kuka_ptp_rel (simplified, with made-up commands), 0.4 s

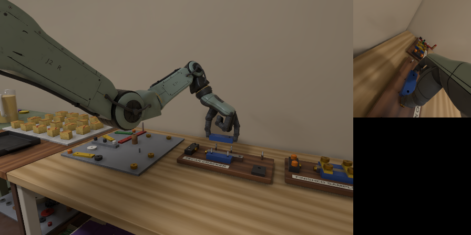R joints 11 48 62 -36 -100 68, 750 -246 100, -1 1 -100, 2 -100 -1, 56, tips 20 6 149, 19 109 150, 8 54 76, -13 52 67. Torso joints 617. Base. Camera -17 -432 362, 87 43 -24, 44 -90 0

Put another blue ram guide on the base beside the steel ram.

PTP_REL {A1 0.56, A2 0.99, A3 -3.39, A4 -0.14, A5 1.31, A6 2.32}
GRIP(41.2)
